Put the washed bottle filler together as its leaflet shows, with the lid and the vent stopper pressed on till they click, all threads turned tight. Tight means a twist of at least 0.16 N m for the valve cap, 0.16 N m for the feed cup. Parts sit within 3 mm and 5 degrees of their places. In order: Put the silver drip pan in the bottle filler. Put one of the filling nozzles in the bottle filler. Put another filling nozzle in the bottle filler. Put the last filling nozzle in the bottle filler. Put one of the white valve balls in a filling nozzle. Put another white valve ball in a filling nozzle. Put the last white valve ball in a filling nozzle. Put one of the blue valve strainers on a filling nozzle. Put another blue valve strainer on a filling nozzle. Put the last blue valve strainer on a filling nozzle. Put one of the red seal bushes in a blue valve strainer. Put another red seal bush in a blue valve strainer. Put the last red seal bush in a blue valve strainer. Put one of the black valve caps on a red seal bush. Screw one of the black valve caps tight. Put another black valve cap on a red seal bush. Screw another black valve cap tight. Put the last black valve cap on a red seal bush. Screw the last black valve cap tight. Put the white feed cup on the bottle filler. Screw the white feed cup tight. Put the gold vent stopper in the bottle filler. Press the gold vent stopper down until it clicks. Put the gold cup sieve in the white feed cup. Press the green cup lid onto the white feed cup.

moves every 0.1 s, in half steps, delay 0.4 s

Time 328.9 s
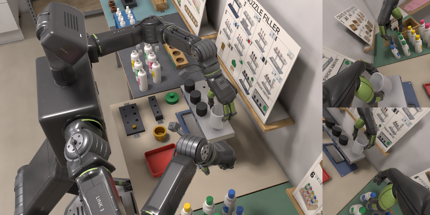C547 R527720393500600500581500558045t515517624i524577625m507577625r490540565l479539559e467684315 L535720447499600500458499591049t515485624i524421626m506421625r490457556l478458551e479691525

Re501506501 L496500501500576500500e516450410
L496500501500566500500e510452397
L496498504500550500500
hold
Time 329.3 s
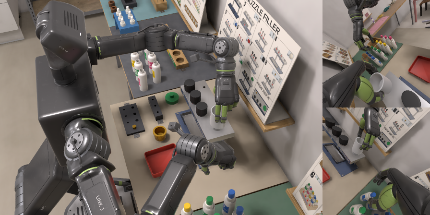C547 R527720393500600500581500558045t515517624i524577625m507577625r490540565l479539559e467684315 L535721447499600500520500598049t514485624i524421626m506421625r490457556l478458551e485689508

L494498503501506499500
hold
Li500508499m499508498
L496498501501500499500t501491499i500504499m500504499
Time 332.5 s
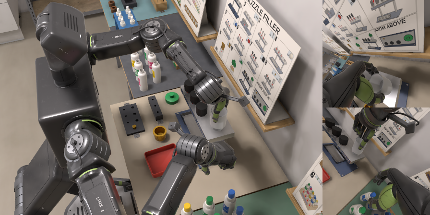C547 R527720393500600500581500558045t515517624i524577625m507577625r490540565l479539559e468684315 L536720447500600500462500408053t514490624i524422626m506422625r490460566l478461560e484670488

L499498501500552500500t502480498i499508499m500507498
L499498501499586501500i499510499m500509498r500500497l501499497
L499498501497600500500t501482498m500510498r500500497l501499497
L499498501499600499500
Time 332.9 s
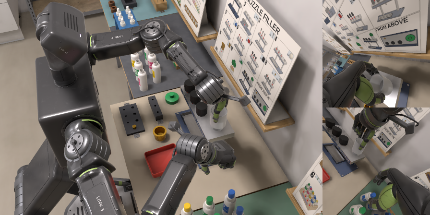C547 R527720393500600500581500558045t515517624i524577625m507577625r490540565l479539559e468684315 L536721447500600500458500409050t514488624i524423625m506423625r490460565l479461558e484670489

L497498500499600499500m500508498r500500497l500500498
L497498500499600501500e483514583
L496498501499600501500t499481497r500499497l500500498
L496498501499600499500
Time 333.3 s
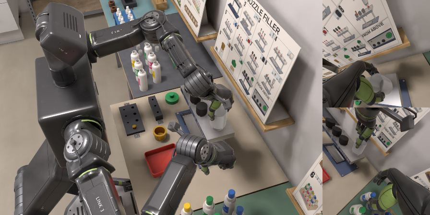C547 R527720393500600500581500558045t515517624i524577625m507577625r490540565l479539559e468684315 L536721447499600500414499448049t515488624i524424625m506424625r490460561l479460555e482668507

L496498501497596500500
L497498503497590500500m500509498r499499498l500499499
L497498503497588500500
L499498501499588501500
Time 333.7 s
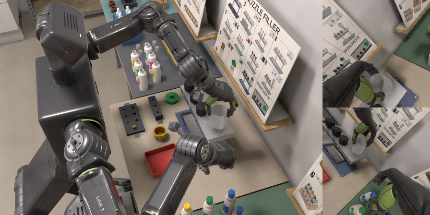C547 R527720393500600500581500558045t515517624i524577625m507577625r490540565l479539559e468684315 L536721447499600501402499520049t515487624i524423626m506423625r490459558l479460553e478673523

L499500501499590501500r500499499l500499499
L497498503499590501500
Re500502500 L497500503499592501500e525514440
L497500503499598501500
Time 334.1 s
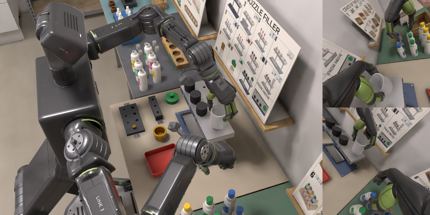C547 R527720393500600500581500558045t515517624i524577625m507577625r490540565l479539559e467684315 L536721446500600501436499577049t515487624i524423626m506423625r490458556l478459551e478682527

L497500503499594501500t498482497r500499500e527492401
L497500503499584501500e520474396
L497500503500574500500e515460388
Re497496500 L499498501500546500500
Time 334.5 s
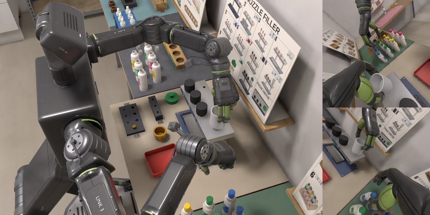C547 R527720393500600500581500558045t515517624i524577625m507577625r490540565l479539559e468684315 L535721446501600501499499600049t515487624i524423626m506423625r490457556l478458551e483687516

L499498501501518501500
hold
hold
L497498503500502500500t498487499i499509499m500508498
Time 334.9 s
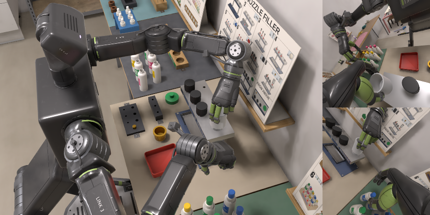C547 R527720393500600500581500558045t515517624i524577625m507577625r490540565l479539559e468685315 L535721446501600500555499584049t514486624i524423626m506423626r490457556l478458551e485681497

Lt499495500i500503500m500503500
Lt500501500i500499500m500499500
L499498501501496501500t500503500i500497500m500497500
L497500503501480501500t500505500i500496500m500496500
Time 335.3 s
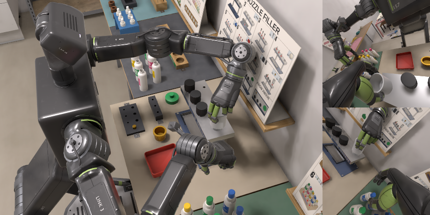C547 R527720393500600500581500559045t515517624i524577625m507577625r490540565l479539559e468684315 L535721446501600500558500582049t514486624i524423626m506423626r490457556l478458551e486681495

L497498503501460501500t500506500i499493500m500493500r500501502l500501501
L497496505500436500500t501503500m500495500r500502506l501502505
L496496504500418500500i500497499r500502504l500501504e477494606
L494498503500406500500t500499500i500500499r500503504l501501506
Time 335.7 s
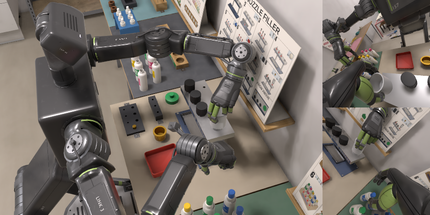C547 R527720393500600500581500558045t515517624i524577625m507577625r490540565l479539559e468684315 L536721446501600500556499583054t514489624i524420626m506420626r490457556l478458551e486681498

L496496498499400499500t500499500i500501500r500502504e466456582
L496496498497402500500l501501504e466430555
L496496498497412500500l500500502
L496498498499418501500r500499502l500500501
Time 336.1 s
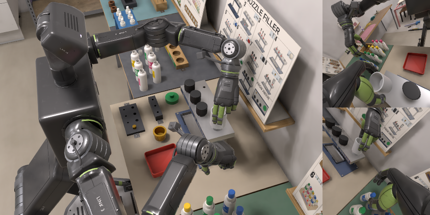C547 R527720393500600500581500558045t515517624i524577625m507577625r490540565l479539559e467684315 L536721447500600502509498600063t515493624i524414625m506414626r490459560l478460555e481679519

L497498500500422500500e477410475
L499498501500422500500
L497496503500422500500
L496498501500416500500e492448440
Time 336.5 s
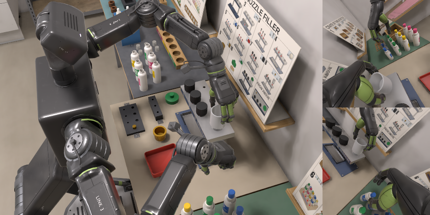C547 R527720393500600500581500558045t515517624i524577625m507577625r490540565l479539559e467684315 L535721447500600501444499583062t515492624i524415626m506414626r490461564l479461559e475664526

L497498500500410500500e503472438
L499498501500404500500
L500496503500396500500e524514428
L499496501501392501500e540556437
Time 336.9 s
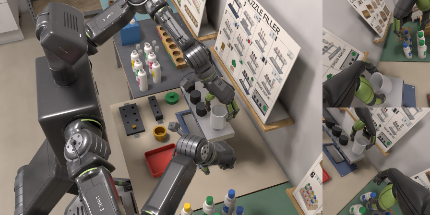C547 R527720393500600500581500558045t515517624i524577625m507577625r490540565l479539559e468684315 L535721447499600501405499531062t515492624i524415626m506414626r490460566l479461559e471648515

L497498500501392501500t500497500i500502500m500503500e550584439
L499500501501392501500t500495500i500504500m500505500e546596432
L497500505501392501500t500495500i500504500m500505500e534590424
L494502505500422503500t500500501i500505500m500506500
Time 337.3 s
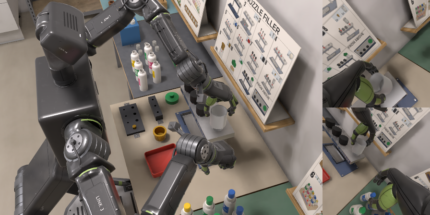C547 R527720393500600500581500558045t515517624i524577625m507577625r490540565l479539559e468684315 L536721447500600500405500467062t515492624i524415626m506414626r490460566l479461559e476651502

L494500503501466501500t501500500i500505499m500506499
Li500505500m500506500
L496500504499498501500t501501500i500505500m500501500
Li500505500
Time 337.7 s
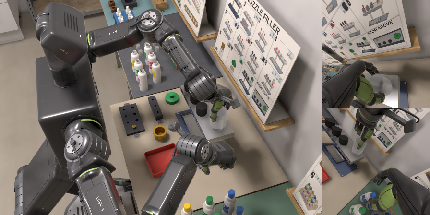C547 R527720393500600500581500558045t515517624i524577625m507577625r490540565l479539559e468684315 L536721447500600500458500409055t514490624i524419626m506420626r490460566l479461559e483667489

L496500501500502500500t500495500i500501500m500503499
L496500498500530500500t501486499i499503499m500506498r500500498l500500498
L497498500499570501500t501481498i499506499m500509498r500500497e503508564
L499498501499594501500t501482498i499509499m500509498r500500497l501500497
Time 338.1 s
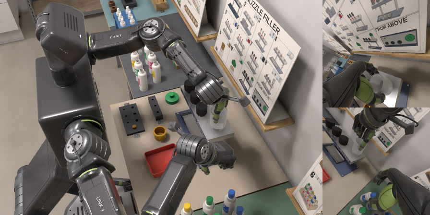C547 R527720393500600500581500558045t515517624i524577625m507577625r490540565l479539559e468684315 L536721447500600500462500407053t515492625i524424626m506423626r490460566l479461559e483667488

L499498501499600499500t500482498i499511499m500511498r500500497e498522591
L497498500499600499500r500500497l501499498
L497498500497600500500i499510498r500500497l501499498
L497498500499600501500r500500497l500500498
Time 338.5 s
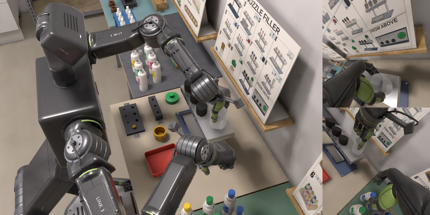C547 R527720393500600500581500558045t515517624i524577625m507577625r490540565l479539559e468684315 L536721447499600500427499432049t516488624i524424625m506424625r490460563l479461557e483668500

L494498500499600501500i499509498l500500498
L494498500497598500500t499481497r500499497l500500498e483530559
L496498501497594500500
L496498501497590500500l500499498
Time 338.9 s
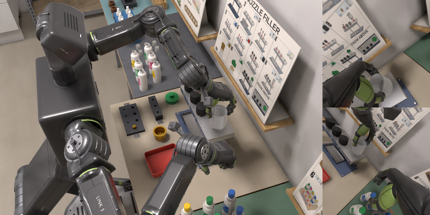C547 R527720393500600500581500558045t515517624i524577625m507577625r490540565l479539559e468684315 L536721447499600500400499490049t516489625i524424625m506424626r490460560l479460555e480673518

L496498501497588500500
L497498503499588501500t499482498m500511497r499499499
L497498503500590500500
L497498503499594501500e523526447
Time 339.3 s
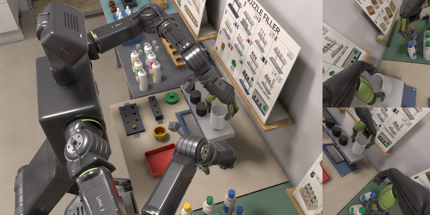C547 R527720393500600500581500558045t515517624i524577625m507577625r490540565l479539559e467684315 L536721446500600501419499558049t515488624i524424625m506424626r491459557l479460552e478680527

L497498503499598501500r500498499l500499500
Re500500500 L498498504499598501500e528494408
L496500504500588503500e524476398
L497500503501580501500e516460389
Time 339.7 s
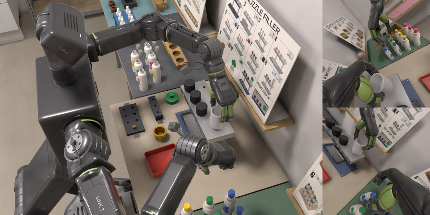C547 R527720393500600500581500558045t515517624i524577625m507577625r490540565l479539559e467684315 L536721446501600501481499598049t515488624i524424625m507424626r490458556l478459551e481688522

L498498504500562500500
L498498504500532500500
hold
hold
